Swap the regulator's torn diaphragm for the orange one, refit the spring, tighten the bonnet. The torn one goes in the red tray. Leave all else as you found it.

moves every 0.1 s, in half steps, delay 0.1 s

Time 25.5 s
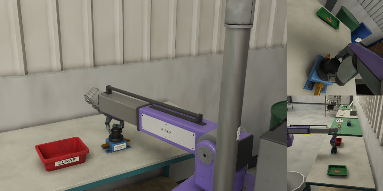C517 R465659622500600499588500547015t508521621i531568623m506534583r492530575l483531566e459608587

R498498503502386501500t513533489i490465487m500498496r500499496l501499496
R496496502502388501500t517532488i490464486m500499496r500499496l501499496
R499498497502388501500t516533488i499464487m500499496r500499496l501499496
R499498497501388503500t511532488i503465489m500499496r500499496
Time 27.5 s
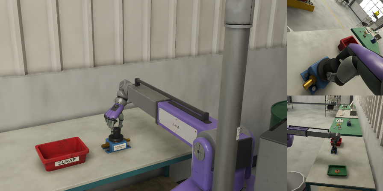C517 R464659622500600501452501412017t517519622i515571623m507532570r492528564l483531556e485608625

R505498496498464499500
hold
R504498498
hold
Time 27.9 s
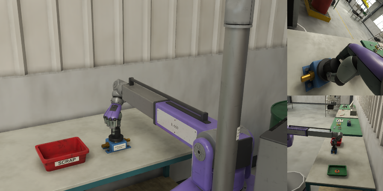C517 R464659622500600501466501406017t517519622i515571623m507532570r492528564l483531556e481608626

hold
R501498498500500500500t503532489
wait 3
R501498498500500500500
hold
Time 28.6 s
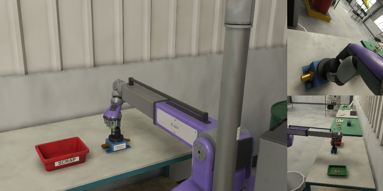C517 R464659622500600501467501406017t517519622i515571623m507532570r492528564l483531556e481608626

hold
Rt501532489
Rt500523493i503475494r500500499
R504498498497506501500t500507499i501493499r500500499
R506498499497510501500t500499500i500501500r499500500
R506498499497512501500r499500500
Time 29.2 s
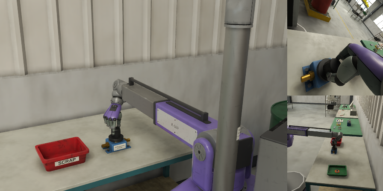C517 R464659622500600500464500407019t516518622i515573623m507532570r492528564l483531556e482608626

R504498498500514500500t501500500r500500499
R501498498500524500500t501500500i501500500r501500500
R501498498500540500500t502497500i501503500
R501498498500568500500t501494500i500508500m500500503r500500503l500499504
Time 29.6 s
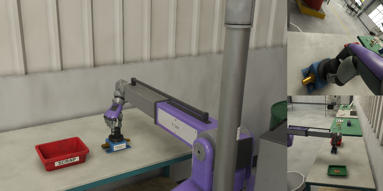C517 R464659622501600500449500414022t516516622i515574623m507532570r493528564l483531556e486608625

R503498499502592501500t500493500i500509500m500501511r499501506l500499507
R502496501502606501500t499497500i500506500m500502513l500500506
R500496500502610501500t498500500i500502500m500502511r499502509l500501508
R500498500502612501500m500503507l500501506
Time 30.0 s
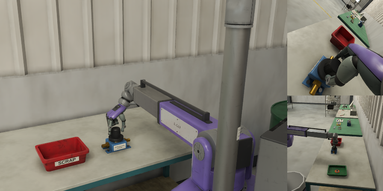C517 R464659622501600500407501463032t516511622i515583623m507534582r492529572l483531563e498608613

R503498499502612501500t499501500r499502506l500501505
R503498499502612501500
R503498499502612501500m499501502l500501502
R501498498503610502500t500501500l500501502
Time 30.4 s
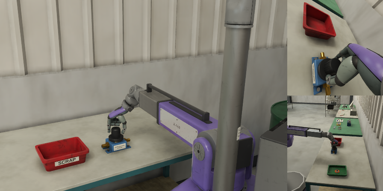C517 R464659622501600499404501528032t515512622i515583623m507536585r491531578l482532568e502608599

R501498498504610501500l500501502
R501498498503610499500
R500498500503612499500
R500496500503610499500l500500501
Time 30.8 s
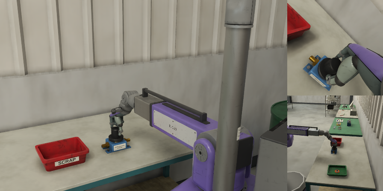C517 R464659622500600498457501590032t515512622i515583623m506536587r491532578l482532570e493608578

R502498501502610497500
R502498501502612497500
R502498501502612497500
R503496499501610498500
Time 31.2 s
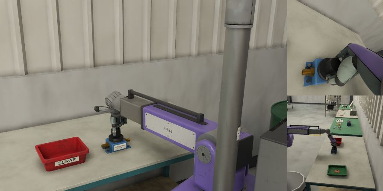C517 R464659622499600499529501596032t515513622i515583623m506536587r491532578l482532570e476608575

R503496499501610498500
R501498498499610497500
R501498498499612497500
R501498498499612497500
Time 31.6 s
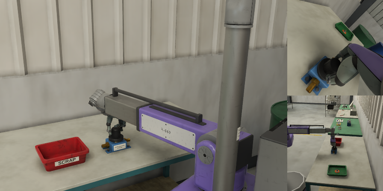C517 R464659622499600500586501551032t515513622i515583623m506536587r491532578l482532570e460608586

R501498498498606499500t500502500i500498500
R501496498497582498500t500505500i500495500
R501496498497554498500t500508500i500492500
Rt500510500i500490500
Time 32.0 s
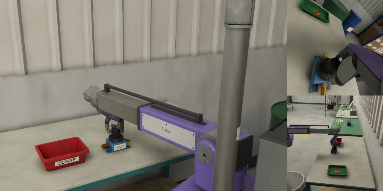C517 R464659622500600500600500497025t515517622i515578623m506536587r491532578l482532570e453608599

R503498499498502499500i500490500
R503498499500484500500t500496500i500498500
R503498499500468500500t501510497i501485498m501499498r500499497l501500499
R502498501500436500500t502524492i504472493m501498496r500499496l501499496
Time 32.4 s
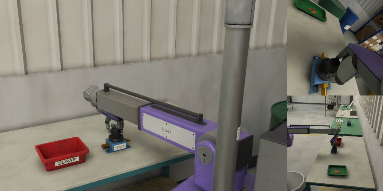C517 R465659622500600500600500504022t515518622i515574623m506536587r491532578l482532570e453608598

R502498501500408500500t502527492i504470492l502499496
R500498500500392500500t503529490i505468490m500498496r500499496l502499496
R500498500500390500500t503531490i505467490m500498496r500499496l502500496
R498496499502388501500m500498496r500499496l501499496
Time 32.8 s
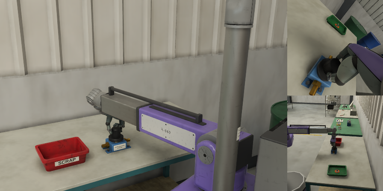C517 R465659622500600499576500565018t516519622i515572623m507534582r491530574l483531564e463608583

R498498499502388501500m500499496r500499496l501499496
R498498499502388501500m500499496r500499496l500499496
R498498499501388503500t503530489m500499496r500499496
R497498498501390503500m500499496r500499496
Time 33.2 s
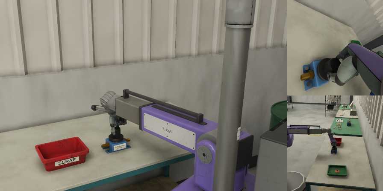C517 R464659623501600499511501599017t515520622i515572623m507532577r491529569l484530559e480608575

R498498496501388503500m500499496r500500496l500501499
R499498497501388503500m500500496r500500496l500501499
R499498497499388502500
R499498497499388502500t504528490m500500497r500500496
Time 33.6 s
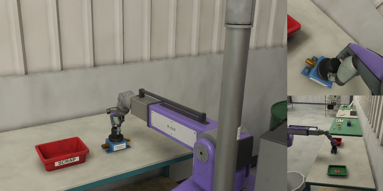C517 R464659623501600500441501580017t515520621i515573623m507532572r492529566l483531557e496608581

R499498494499388502500
R499498494498388503500
R499498494496388502500
R502496494496388502500
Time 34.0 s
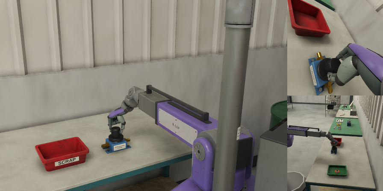C517 R464659623501600501402501518017t515520621i515572623m507532570r492529565l483531557e502608598

R502496494497388501500
R502498494497386501500
R503498495498388499500
R503496495498390499500
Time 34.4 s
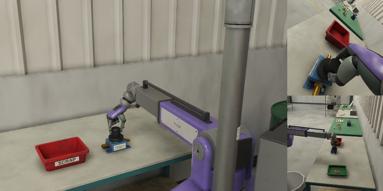C517 R464659622500600501416500446017t514519621i515572623m507532570r492529565l483531557e495608617

R503496495498394499500t506530490m500501500l501500500
R504496498498414499500
R504496498498436499500
R504498498498466499500
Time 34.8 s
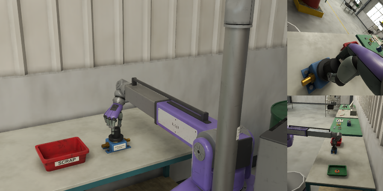C517 R464659622500600500461500408018t515519622i515572623m507532570r492529564l483531556e483608626

hold
hold
R501498498500500500500
hold
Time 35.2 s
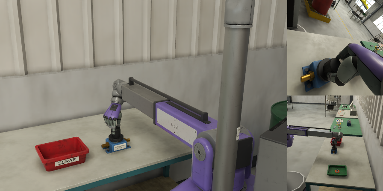C517 R464659622500600500467500405018t516519622i515571623m507533570r492529564l483531556e481608627

hold
hold
hold
R501498498500500500500
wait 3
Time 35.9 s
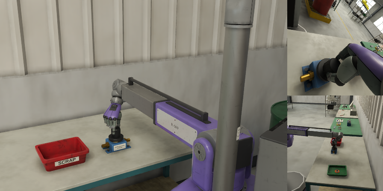C517 R463659622500600500468499405018t517519622i516571623m507533570r492529564l483531556e480608627

R504498498500508500500t501521495i502479495r500500499
R506498499501512498500t500505499i500495499r500500499
R506498499501514498500t501500500i500501500r499500500
R504498498500514500500t502499500r499500500
R503498499500524500500i501500500r500500499
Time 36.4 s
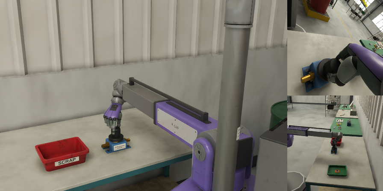C517 R464659622500600500463500407021t515517622i515573623m507533570r492529565l483531556e483608626

R503498499500540500500t502500500i501500500r500500499
R501498498500568500500t501497500i500503500
R500498500502592501500t500494500i499508500m500501506r500500503l500499504
R500498500502608501500t499496500i499509500m500502509r500499506l499500509
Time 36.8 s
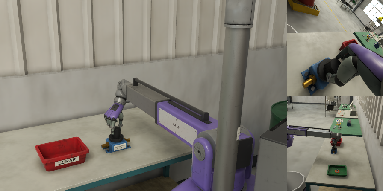C517 R464659622501600500435500424024t516515622i516575623m507533570r492528565l483531556e491608621

R500498500502612501500i500506500m499502509r500502509l500500507
R503496499502612501500m499503508l499502507
R503498499502612501500t499501500m499502507r500501504l500502506
R503498499502610501500m500501506r499502504l500502506
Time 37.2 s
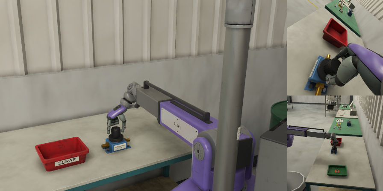C517 R464659622501600499401501488032t516512622i516583623m506535581r492530574l482531565e501608604

R502498501502612501500r499501503l500501502
R502496501503610499500l500500502
R501496498503612499500m500501501r500500501
R501498498503610499500
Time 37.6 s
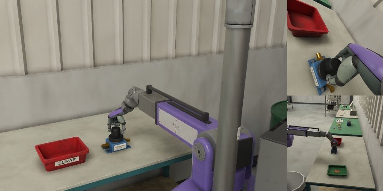C517 R464659622501600498419502559032t515512622i516583623m506536586r491531577l482532569e499607585

R500498500503612499500l501500502
R502498501503612499500
R502496501504612498500
R502496501504612498500
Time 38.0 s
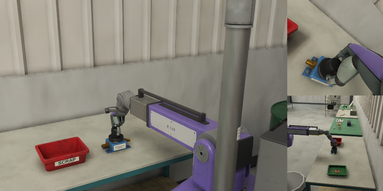C517 R464659622499600498480502598032t515513622i516583623m506537587r491531579l482532571e486608575

R502496501504612498500
R502498501501612498500
R503498499501612498500
R501498498499612497500
